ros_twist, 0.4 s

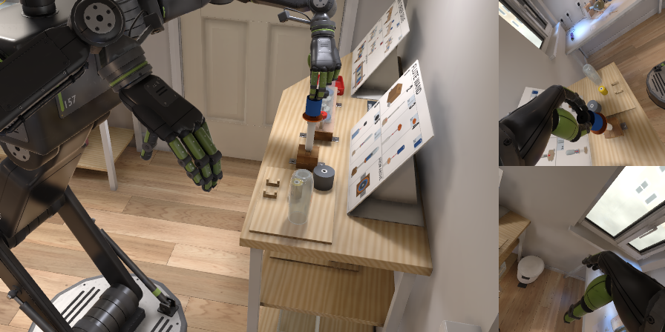R 461 -204 1203, 0 0 -100, 100 0 0, 96, tips 15 -12 123, 21 106 124, 4 106 125, -13 107 122, -28 104 102. L 474 436 1035, 0 0 -100, -45 89 0, 21, tips 16 -29 124, 24 -64 125, 6 -66 125, -10 -42 56, -22 -42 51. Base. Camera 786 -693 1623, -32 74 -59, 91 42 3

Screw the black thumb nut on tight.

right_twist: {linear: {x: 0.002, y: 0.000, z: -0.001}, angular: {x: 0.00, y: 0.00, z: 0.00}}
right_gripper: {position: 0.096}
right_thumb: {thumb_x: 0.000, thumb_y: 0.000, thumb_z: 0.000}
right_index: {index_x: 0.000, index_y: 0.000, index_z: 0.000}
right_middle: {middle_x: 0.000, middle_y: 0.000, middle_z: 0.000}
right_ring: {ring_x: 0.000, ring_y: 0.000, ring_z: 0.000}
right_little: {little_x: 0.000, little_y: 0.000, little_z: 0.000}
left_twist: {linear: {x: 0.002, y: 0.005, z: -0.005}, angular: {x: -0.02, y: -0.01, z: -1.67}}
left_gripper: {position: 0.006}
left_thumb: {thumb_x: -0.004, thumb_y: -0.002, thumb_z: -0.001}
left_index: {index_x: 0.000, index_y: 0.000, index_z: 0.000}
left_middle: {middle_x: 0.000, middle_y: 0.000, middle_z: 0.000}
left_ring: {ring_x: -0.001, ring_y: -0.003, ring_z: -0.001}
left_little: {little_x: 0.000, little_y: 0.000, little_z: 0.000}
cmd_vel: {linear: {x: 0.000, y: 0.000}, angular: {z: 0.000}}
